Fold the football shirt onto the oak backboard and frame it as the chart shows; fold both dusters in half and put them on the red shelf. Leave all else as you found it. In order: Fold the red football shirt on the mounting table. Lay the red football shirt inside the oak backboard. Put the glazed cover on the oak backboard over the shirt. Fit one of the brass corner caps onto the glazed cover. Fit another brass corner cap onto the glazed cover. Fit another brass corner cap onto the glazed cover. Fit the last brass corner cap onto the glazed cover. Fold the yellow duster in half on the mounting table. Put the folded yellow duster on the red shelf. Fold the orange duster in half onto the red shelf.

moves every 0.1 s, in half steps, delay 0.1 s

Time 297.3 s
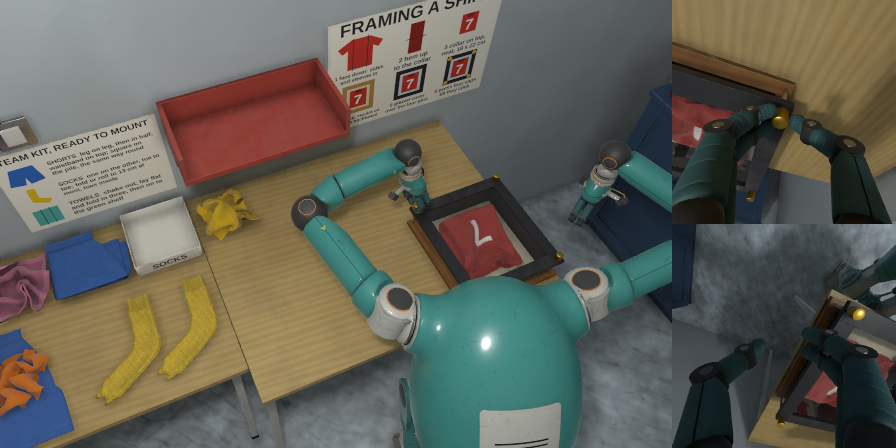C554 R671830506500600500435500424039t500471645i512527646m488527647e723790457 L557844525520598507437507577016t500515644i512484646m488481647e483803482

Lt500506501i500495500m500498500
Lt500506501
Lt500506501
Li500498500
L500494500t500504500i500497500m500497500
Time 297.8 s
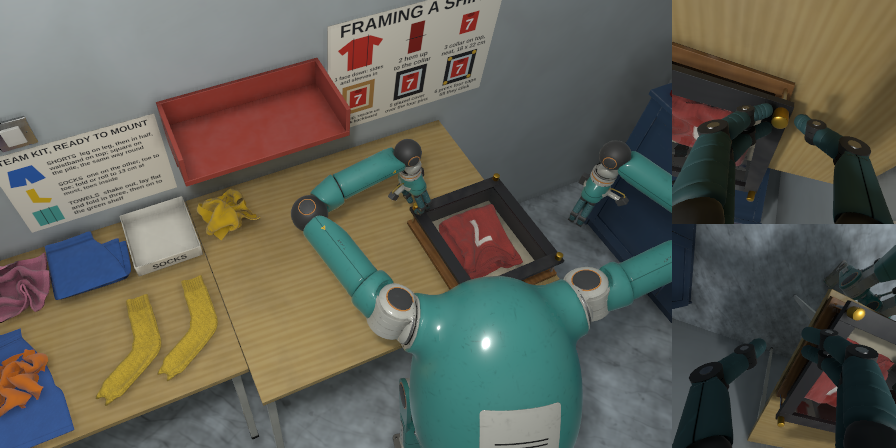C554 R671830506500600500435500424039t500471645i512527646m488527647e723790457 L557844525520598507437507577025t500521645i512479646m488479647e483803482

L497472500t500503500
L493454500500498500500t500503500i500497500m500497500
L487462502500490500500
L482480503501482502500
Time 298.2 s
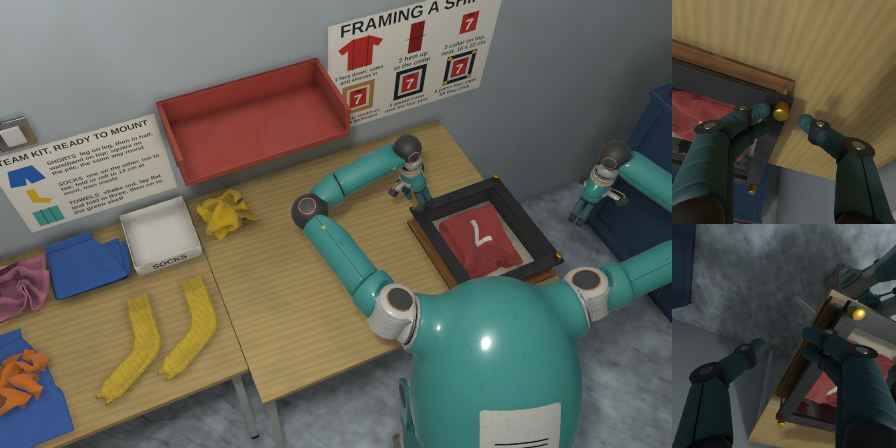C554 R671830506500600500435500424039t500471645i512527646m488527647e723790457 L556838525520598507436507577032t500525645i512477646m488476647e484801482

L478492507504476502500
L476498511504470502500t500501500i500499500m500499500
L471502514503466500500
L466502518503464500500
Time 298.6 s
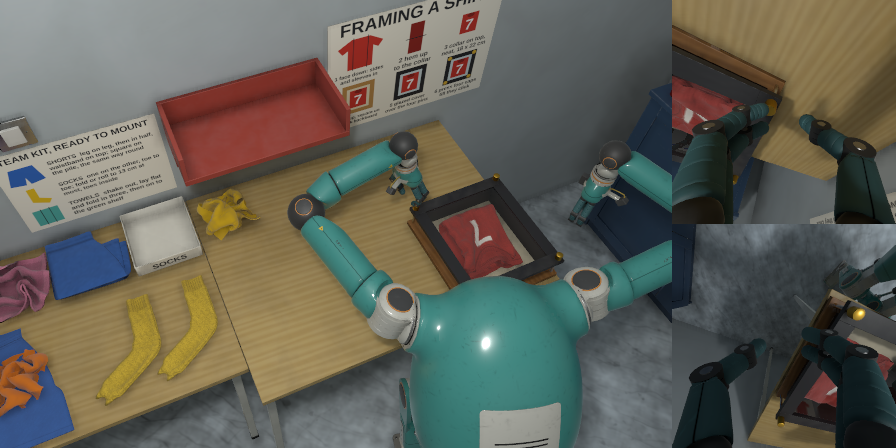C554 R671830506500600500435500424039t500471645i512527646m488527647e723790457 L551836526517598512424505564034t500526645i512475646m488475647e481799480

L464502519504464502500
L466502521504464502500i500499500m500499500
L466504521502466503500
L466506521502466503500
